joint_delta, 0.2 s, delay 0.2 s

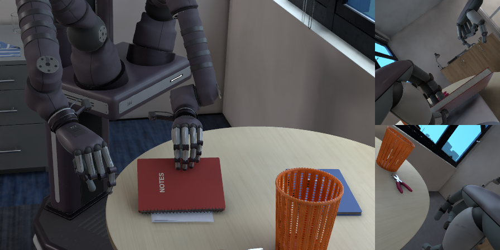R joints 79 21 31 92 57 22 -100, 489 -659 871, 33 -7 -94, 92 -20 34, 29, tips 15 10 140, 15 73 140, 6 35 80, -9 32 70, -22 32 63. L joints -57 72 -27 94 164 54 -160, 524 -389 810, 40 -59 -71, -40 58 -71, 11, tips 14 -28 140, 21 -53 139, 4 -53 140, -12 -51 134, -27 -54 121. Torso joints 448. Camera 1252 -1554 1589, -47 77 -43, 84 54 4

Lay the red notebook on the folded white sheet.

R500500500500500500501499t500500500i500500500m500500500r500500500l500500500 L476495478489458407557506t501503499i499493500m500493500r500492501l500493500
